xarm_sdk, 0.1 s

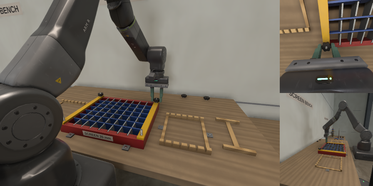R 568 -158 63, 0 0 -100, -2 100 0, 32. Base. Camera -61 -279 345, 88 30 -36, 31 -95 -2
arm.set_servo_cartesian([568.1, -157.5, 62.8, -179.9, -0.1, -178.9])
arm.set_gripper_position(246)
base.move(0.0, 0.0, 0.0)

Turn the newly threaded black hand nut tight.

arm.set_servo_cartesian([568.4, -157.2, 63.0, -180.0, -0.1, -179.3])
arm.set_gripper_position(370)
base.move(0.0, -0.1, 0.0)
